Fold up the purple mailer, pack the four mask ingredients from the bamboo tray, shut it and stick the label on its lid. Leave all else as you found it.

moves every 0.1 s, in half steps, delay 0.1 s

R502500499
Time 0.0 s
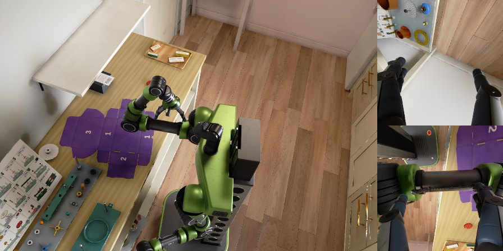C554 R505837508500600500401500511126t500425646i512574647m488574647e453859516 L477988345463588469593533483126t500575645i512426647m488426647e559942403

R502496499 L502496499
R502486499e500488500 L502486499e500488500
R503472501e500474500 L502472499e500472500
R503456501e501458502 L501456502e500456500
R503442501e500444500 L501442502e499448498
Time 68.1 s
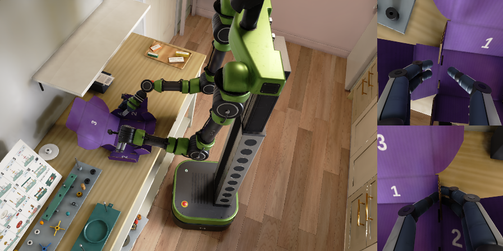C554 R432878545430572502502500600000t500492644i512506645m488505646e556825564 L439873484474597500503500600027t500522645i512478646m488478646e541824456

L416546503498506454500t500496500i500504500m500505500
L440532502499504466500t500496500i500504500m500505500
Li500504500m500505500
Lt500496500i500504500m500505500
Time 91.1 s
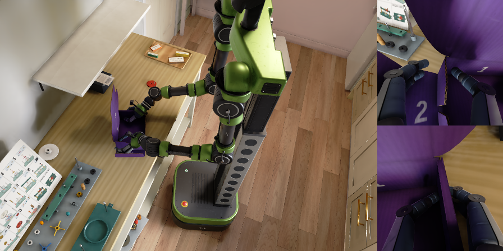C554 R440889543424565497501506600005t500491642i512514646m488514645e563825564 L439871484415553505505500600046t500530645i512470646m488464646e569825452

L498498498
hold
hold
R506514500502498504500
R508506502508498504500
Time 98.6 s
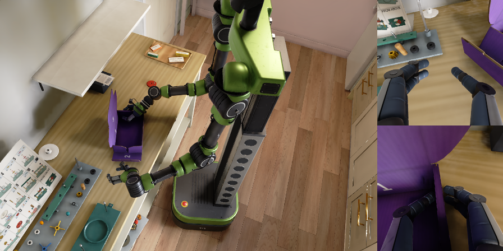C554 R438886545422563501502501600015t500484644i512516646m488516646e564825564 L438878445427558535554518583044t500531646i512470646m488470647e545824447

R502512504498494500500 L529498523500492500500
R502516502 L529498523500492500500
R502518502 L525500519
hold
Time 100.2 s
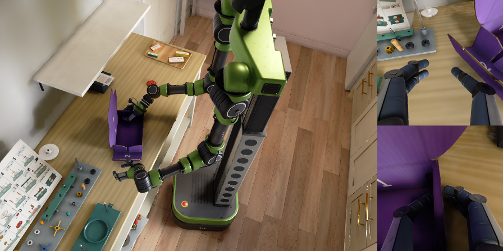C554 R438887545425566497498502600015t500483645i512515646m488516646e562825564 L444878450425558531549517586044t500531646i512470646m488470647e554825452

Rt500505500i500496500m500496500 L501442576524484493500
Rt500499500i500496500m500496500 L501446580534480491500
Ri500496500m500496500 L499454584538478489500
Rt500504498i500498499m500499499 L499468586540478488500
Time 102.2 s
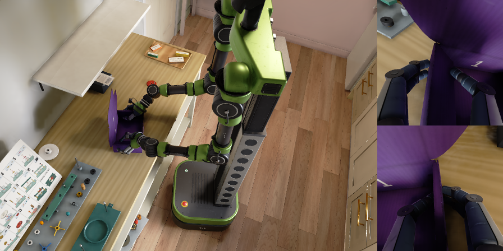C554 R438887545425566497498502600004t500489645i512510646m488511646e562825564 L439884490422563504496489599036t500526644i512474646m488471646e563825452

L498510506482500499500t500501501i500502500m500502500
Lt500503501i500502500m500501500
Li500502500
Lm500501500
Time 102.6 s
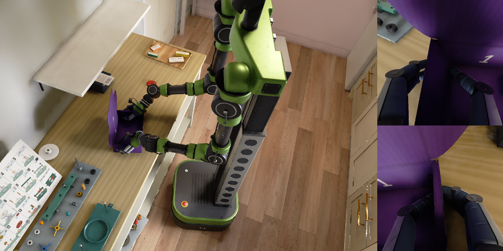C554 R438887545425566497498502600004t500489645i512511646m488511646e562825564 L439885491422563496496500600038t500527645i512472646m488471646e562825452

Lt500502501i500502500m500500501
Li500501500
L500504500498500500500t500494499i500508498m500506499
L498506498494500500500t500482494i500517495m500515495
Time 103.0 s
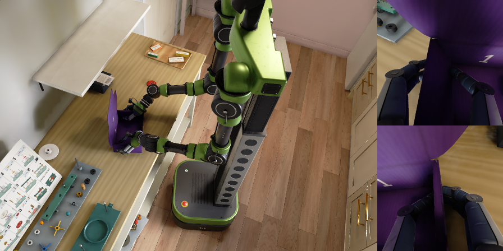C554 R438887545425566497498502600004t500489645i512511646m488511646e562825564 L439885491422563497496500600041t500529645i512471647m488471647e562825452

L498508496490500500500t500471488i500526491m500524492
L498508496490502498500t500474488i500526490m500524491
L500506496490502498500t500479491i500528489m500525491
L502504496t500483493i500527490m500524492
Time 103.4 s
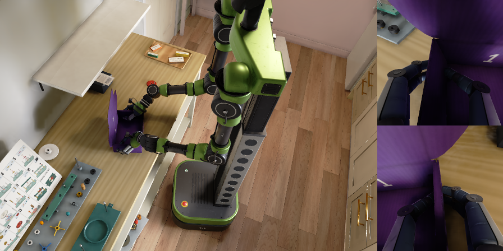C554 R438887545425566497498502600004t500490645i512511646m488511646e562825564 L439886489422562494496505600018t500514641i512479644m488479644e562825453

Lm500521493
Lt500483493
Lm500518493
Lt500482492
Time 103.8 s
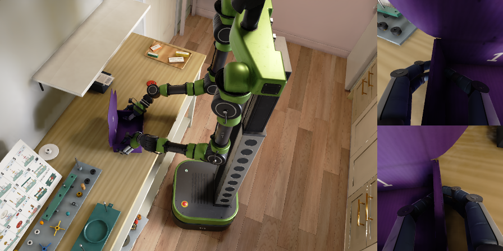C554 R438887545425566497498502600004t500490645i512511646m488511646e562825564 L439886488422562492496508600014t500514641i512482644m488483644e562825452

hold
hold
L502502502506502498500
L502502502514502499500
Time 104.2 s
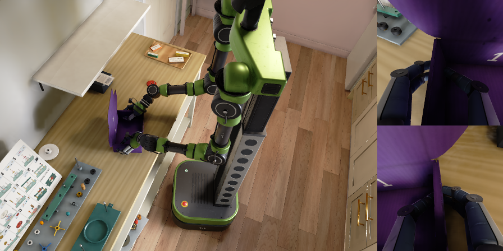C554 R438887545425566497498502600004t500490645i512511646m488511646e562825564 L439886488422562492496507600014t500514641i512482644m488483644e562825452

L502502500520502499500
L502500498524502501500
L502500494526502501500
L502500494528504501500
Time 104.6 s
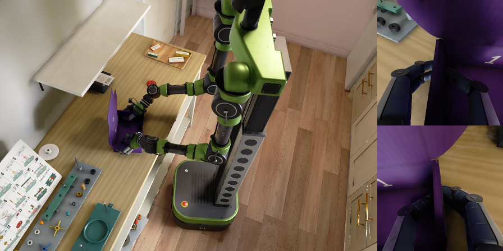C554 R438887545425566497498502600004t500489645i512511646m488511646e562825564 L439886488422563496494499600013t500513641i512483644m488482645e562825452

L504500492530506501500
L504502490530506503500
L504504492518506503500
L504508494494506504500t500480491i500522491m500522491
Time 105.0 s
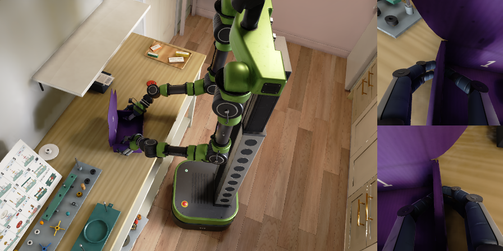C554 R438887545425566497498502600004t500489645i512511646m488511646e562825564 L439885487423564504494486599012t500514642i512486644m488483645e563825453

L502512498472506505500t500478490i500520491
L502516500460504504500
L502516502462504503500
Lt500480490i500520490m500518492
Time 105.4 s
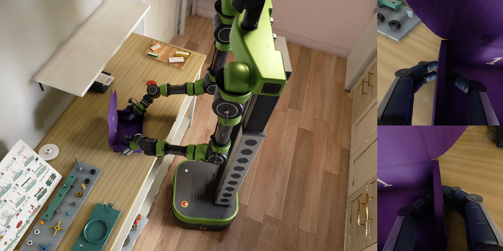C554 R438887545425566497498502600004t500490645i512511646m488511646e562825564 L439886486424565497495500600004t500511642i512490643m488489644e562825453

Lt500478488i500518493
hold
hold
hold
Lt500482491i500515494m500513495
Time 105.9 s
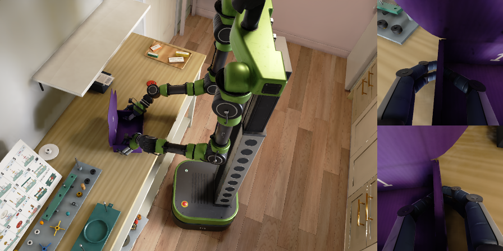C554 R438887545425566497498502600004t500490645i512511646m488511646e562825564 L439886486424565494497506600003t500510642i512490644m488490644e562825453

L502514502t500486494i500512496m500509497
L502524502t500489495i500509497m500507497
L502534502t500491497i500508498m500506498
L502538502t500492497i500507498m500505498
L502538502t500493498i500506499m500504499
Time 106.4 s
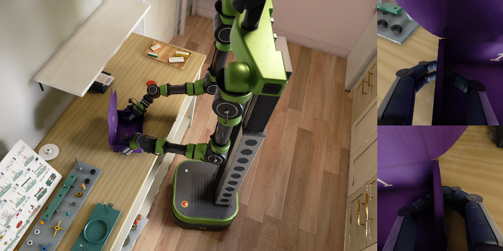C554 R438887545425566497498502600004t500489645i512511646m488511646e561825564 L439887486425565493497506600004t500511643i512489645m488490644e561825453

L502536502t500494498i500506498m500503499
Li500505498
L502532502t500495498m500503499
L502530502
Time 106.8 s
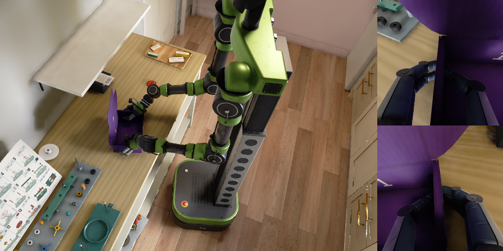C554 R438887545425566497498502600004t500490645i512511646m488511646e561825564 L439888486426567493496507600005t500511643i512489645m488489645e560825453

L502518502m500502499
L500506502
L500504502t500495498
L500504502t500494498m500503499
